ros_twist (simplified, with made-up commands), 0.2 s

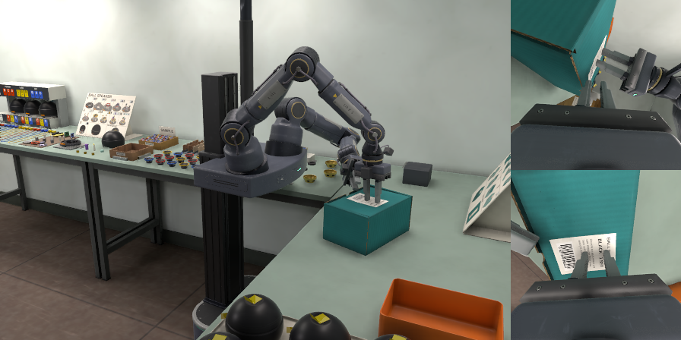R 533 -104 922, 7 -2 -100, 97 -25 7, 28. L 451 -35 933, 47 -86 -21, 28 -8 96, 16. Base. Camera 958 -1512 1475, -51 81 -30, 85 53 -1

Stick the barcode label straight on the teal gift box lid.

right_twist: {linear: {x: -0.008, y: 0.004, z: 0.069}, angular: {x: 0.00, y: 0.02, z: -0.01}}
right_gripper: {position: 0.028}
left_twist: {linear: {x: -0.061, y: 0.118, z: 0.061}, angular: {x: 0.00, y: 0.00, z: 0.00}}
left_gripper: {position: 0.016}
cmd_vel: {linear: {x: 0.000, y: 0.000}, angular: {z: 0.00}}
